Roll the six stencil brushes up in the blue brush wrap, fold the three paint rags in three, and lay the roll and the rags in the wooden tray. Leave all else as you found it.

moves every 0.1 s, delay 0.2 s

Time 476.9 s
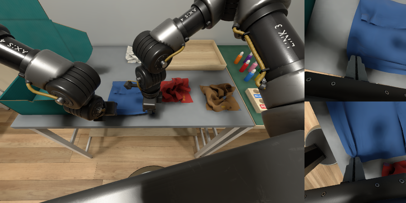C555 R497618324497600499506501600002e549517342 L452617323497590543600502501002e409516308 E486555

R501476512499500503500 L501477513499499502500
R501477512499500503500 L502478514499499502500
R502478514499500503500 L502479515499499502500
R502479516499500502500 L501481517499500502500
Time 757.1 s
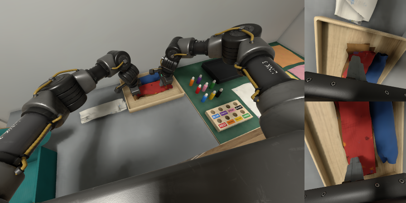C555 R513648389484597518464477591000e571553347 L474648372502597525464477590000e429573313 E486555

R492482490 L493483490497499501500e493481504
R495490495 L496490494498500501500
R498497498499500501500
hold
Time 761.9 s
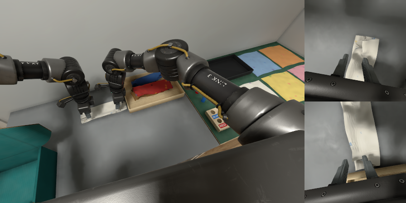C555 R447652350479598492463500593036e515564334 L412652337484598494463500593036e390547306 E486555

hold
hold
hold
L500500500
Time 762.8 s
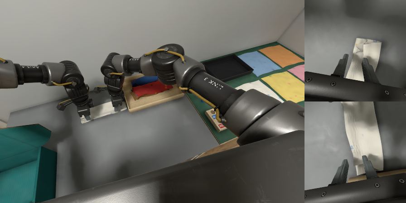C555 R446654350479597492463500593036e514565333 L410654336484598494463500593036e389548305 E486555

hold
R500506499500500499500 L500506500
R500512499500500498500 L499512500
R500516498501500498500 L499516500
R499514499 L499515501
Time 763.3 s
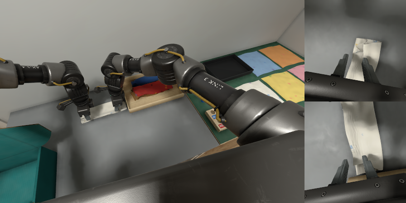C555 R446656350480598492463500593036e512566332 L410656336484598494463500593036e389550306 E486555

R500513499501500499500 L500513500e500515499
R500511499 L501511500e499515498
R500510499 L500509499e499511498
R500509500500500499500 L499508500e501507500
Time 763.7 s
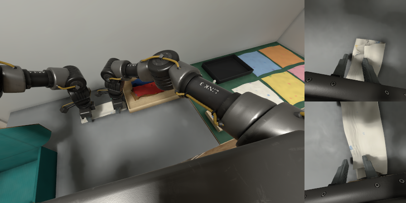C555 R446662349482598493463500593036e510570329 L410662336484598494463500593036e389556305 E486555

R500507500 L500507500e501505500
R500505500 L500505500e501504500
L500502500e500504500
Le500501500
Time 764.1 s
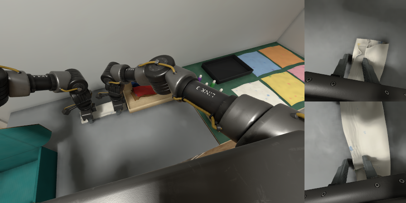C555 R446665349483598493463500593036e508572327 L410665336484599494463500593036e390558305 E486555

hold
hold
L500501500
hold
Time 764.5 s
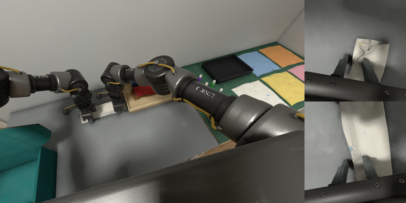C555 R446665349483598493463500593036e508572328 L410665336484599494463500593036e390558305 E486555

R500501500500500500497 L500500500500500500497
hold
R500501501 L500501501500500500497
R500501501500500500497 L499501501
R500501501 L499500501500500500497
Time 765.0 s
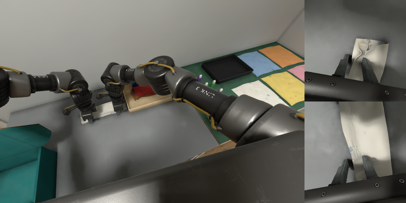C555 R446665349483598493463500593033e508572328 L410665336484599494463500593030e390558305 E486555

R500501502499500500497 L499500502
L499501502499500500497
R499501502500500500497 L500501502
L500500501500500500497
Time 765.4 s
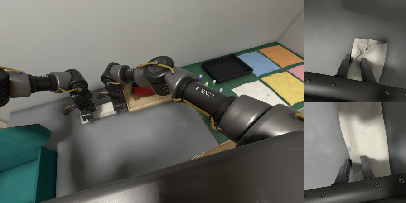C555 R446665350482598493463500593027e507572327 L410665337484599494463500593024e390558305 E486555

R499501501500500500497 L500500502
R500501502 L499501502500500500497
R500501502500500500497
L499501501500500500497
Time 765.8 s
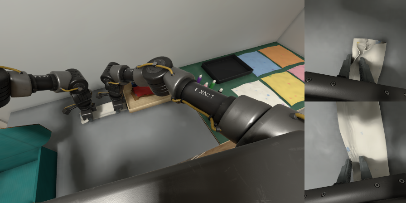C555 R446665351482598493463500593021e506572327 L410665337484598494463500593018e390559306 E486555

R499501501500500500497 L499500502
R499501502 L499501502500500500497
R499501502500500500497
R499501502 L499501501500500500497
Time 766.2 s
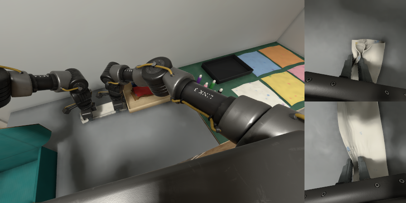C555 R445665351482598493463500593015e505572326 L409665338484599494463500593013e390559306 E486555

R499501502500500500497 L499501502
L499501502500500500497
R500501502500500500497
R500501502 L499501502500500500497
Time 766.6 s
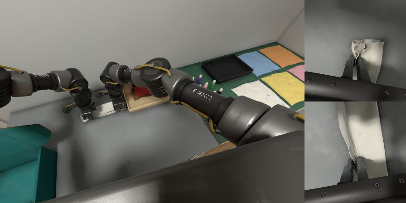C555 R445665352482598493463500593011e504572325 L409665338484599494463500593006e391559306 E486555

R499501502
R499501502 L499501502
hold
R499501501500500500496 L499501502
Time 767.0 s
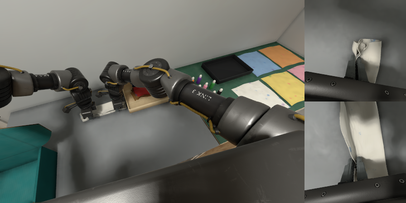C555 R445665352482598493463500593009e503572324 L409665339484599494463500593003e391559306 E486555

R500501501500500500497 L499501501500500500508
R500501501
hold
hold
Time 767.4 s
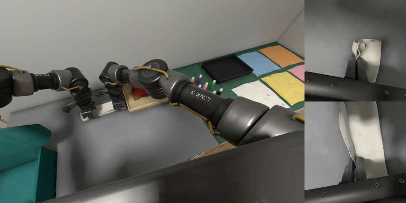C555 R445665353482598493463500593007e503572324 L409665339484599494463500593003e391559306 E486555

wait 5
R500501500500500500497 L499501500500500500504
R500501500500500500504
hold
R500500501500500500504 L500500500
R500498501500500500504 L499498500
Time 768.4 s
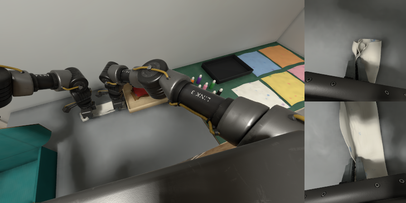C555 R445665353482598493463500593006e503572324 L409665339484599494463500593003e391559306 E486555

R499495501501501500500 L499495501
R499492501 L499491501502501500500
R499488500502501501500 L500488501
R500485501503500501500 L500486500503501500500
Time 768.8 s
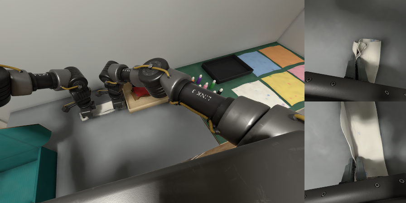C555 R445664353482598494464499593006e504571325 L409663339484599495464499593003e390557305 E486555

R499483502503500501500 L499484501503501501500
R499481502503501501500e511484511 L499481503504501501500
R498479503503501502500 L498480503504500500500
R498477504504500502500 L498477504504500500500
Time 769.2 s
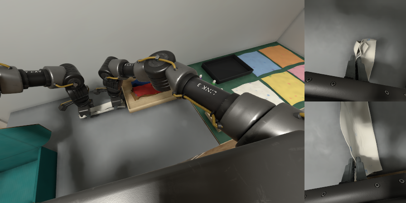C555 R444657354481598498465495593006e509566330 L408657340483599500465494594003e387553304 E486555

R498476505504500502500 L498476504504500501500
R499476505505500501500 L499476506505500501500
R501477507505500501500 L500477506505500501500e496483497
R502477508505499502500 L502477507505500501500e498482498
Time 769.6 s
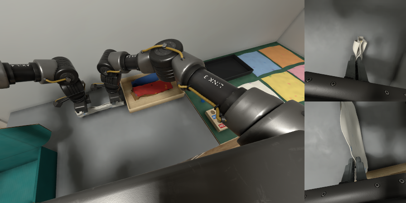C555 R443648355478598504465488593006e513560334 L408648342483598506465488593003e384546302 E486555

R504478509504499502500 L504478508505500501500e500484499
R505480508504500501500 L505480508505499500500e499487498
R505482508504500501500 L506482507505500500500e499488498
R504484507504499500500 L505485506504500500500
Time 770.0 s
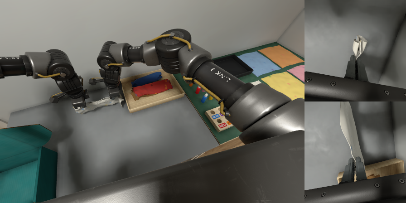C555 R444639359476597510465482592006e517554337 L409639345482598513465482592003e383540302 E486555

R504487506503499500500 L504487505503500500500
R504490505503500500500 L503489505503499500500
R503491504502500501500 L503491504
R502495502 L502495502501500501500
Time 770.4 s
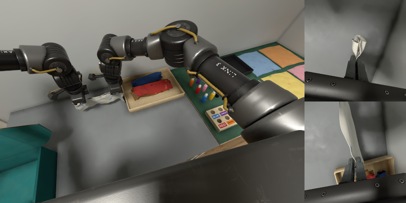C555 R446633361476596515464477591006e520550338 L410634347482597517464477591003e383537301 E486555

R501498501
hold
hold
hold
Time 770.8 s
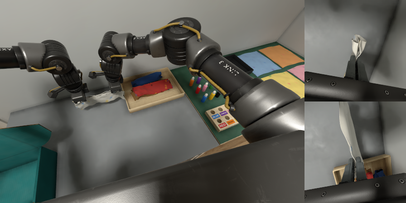C555 R447632362475596515464476590006e521549339 L411632348481597518464476590003e383536301 E486555

hold
hold
hold
hold
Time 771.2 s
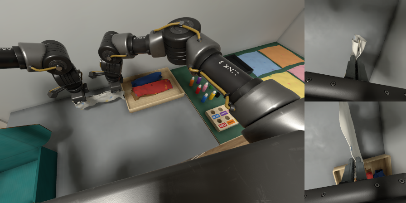C555 R447632362475596515464476590006e521549339 L411632348481597518464476590003e383536301 E486555

hold
hold
hold
hold
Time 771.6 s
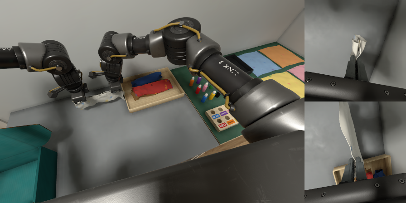C555 R447632362475596515464476590006e521549339 L411632348481597518464476590003e384536301 E486555

hold
R504499503502500500500 L504498503502500500500
R508497507 L508497507503500500500
R513495511503500500500 L513495511503500500500
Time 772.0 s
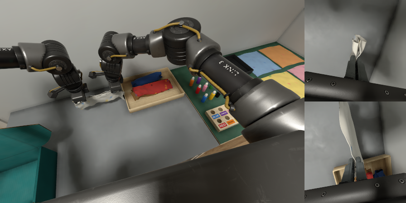C555 R447632362475595516464475590006e522549339 L411632348481596519464475590003e384536301 E486555

R517494514504500501500 L517494515504501500500
R521493518505501501500 L521493518505501500500
R524492521506501501500 L524492521507501499500
R527491523506500501500e527491509 L527492523507501499500
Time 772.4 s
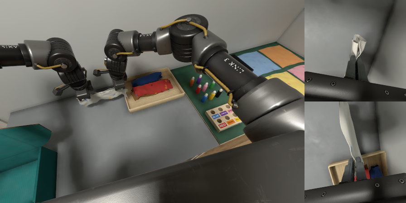C555 R453630368474594521465470589006e529548342 L418630354482595524465471589003e388535304 E486555

R530491526507500501500e529491509 L529492525508501499500
R533493527507501501500e533492508 L533493527508501500500
R535496527506501501500 L535496527507501500500
R536498527505501501500 L536498527507502500500e533501513
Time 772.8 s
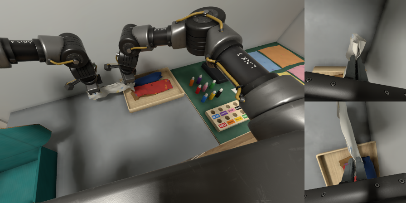C555 R465627378473592530466462586006e541544345 L429627363483593534466462586003e397535309 E486555

R536500528505500501500 L535499527507502499500
R535500527506500501500 L534499527506502499500
R535500527506500501500 L535499527506501499500
R535499527505501501500 L535499527507501499500
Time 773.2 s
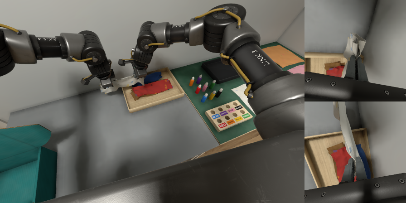C555 R479626389472589537467455583006e554544347 L443627374485589542467455583003e410537313 E486555

R536499527505501501500 L535499527507502500500
R535500528506501501500e528501500 L534500527506502500500
R532503527506501501500e524501499 L532501527506502499500
R529504527505501501500 L529504527506502499500
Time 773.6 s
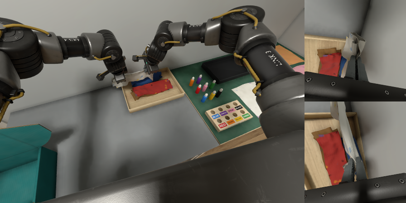C555 R493626399471585544468449580006e567545347 L457626385486586550469449580003e424541316 E486555

R525506525505500501500 L525507525506502499500
R522507524504500500500 L522507524505501500500
R520507522504501500500 L519506521505501500500
R518505519504501500500 L517505519504501500500
